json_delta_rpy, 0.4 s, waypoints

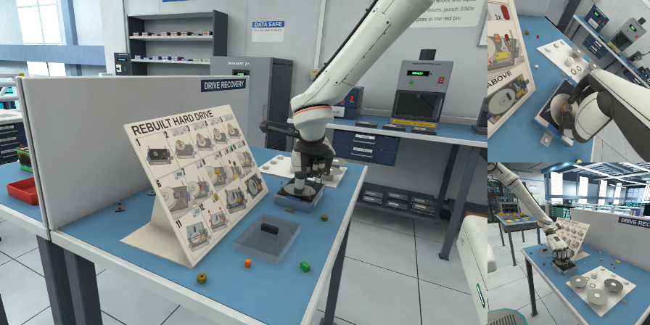R 553 -221 32, 1 -3 -100, 13 -99 3, 12, tips 24 42 155, 25 88 157, 9 64 89, -15 62 79, -31 60 72. Base. Camera 340 571 369, 44 -85 -31, -88 -47 4

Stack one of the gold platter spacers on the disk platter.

{"arm": {"position": {"x": -0.2, "y": -0.1, "z": 0.1}, "grip": 0.07, "thumb": {"thumb_x": 0.1, "thumb_y": 0.5, "thumb_z": -0.4}, "index": {"index_x": 0.5, "index_y": -0.5, "index_z": -0.5}, "middle": {"middle_x": 0.0, "middle_y": 0.0, "middle_z": 0.1}, "ring": {"ring_x": 0.5, "ring_y": -0.2, "ring_z": 0.4}, "little": {"little_x": 0.8, "little_y": -0.1, "little_z": 0.3}}}
